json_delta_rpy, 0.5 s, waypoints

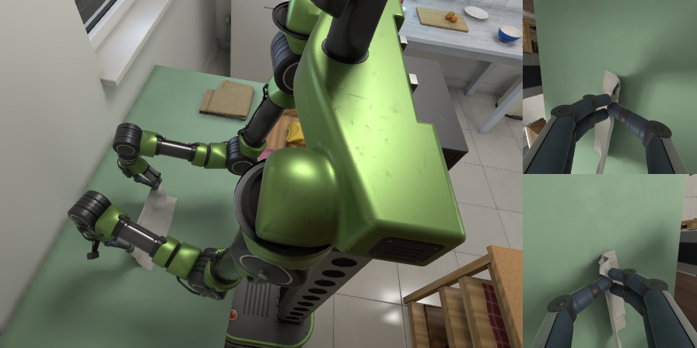R 491 -132 244, -43 3 -90, -90 8 43, 0, tips 0 -7 142, 12 6 144, -12 6 144. L 496 100 244, -43 -2 -90, 90 5 -43, 0, tips 0 6 142, 12 -7 145, -12 -8 145. Base. Camera 127 419 1190, 0 -58 -82, -99 -13 9

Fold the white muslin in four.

{"right": {"position": {"x": 40.8, "y": -1.5, "z": -43.6}, "rotation": {"roll": 0.4, "pitch": 1.9, "yaw": 0.0}, "thumb": {"thumb_x": 0.0, "thumb_y": 7.6, "thumb_z": -3.5}, "index": {"index_x": 0.0, "index_y": -6.5, "index_z": -2.7}, "middle": {"middle_x": 0.0, "middle_y": -6.3, "middle_z": -2.7}}, "left": {"position": {"x": 40.7, "y": -0.6, "z": -43.7}, "rotation": {"roll": -0.1, "pitch": 1.6, "yaw": 0.0}, "thumb": {"thumb_x": 0.0, "thumb_y": -8.6, "thumb_z": -4.0}, "index": {"index_x": 0.0, "index_y": 7.4, "index_z": -3.0}, "middle": {"middle_x": 0.0, "middle_y": 7.4, "middle_z": -3.0}}, "base": {"forward": -0.2, "left": -0.3, "turn_left": 0.0}}
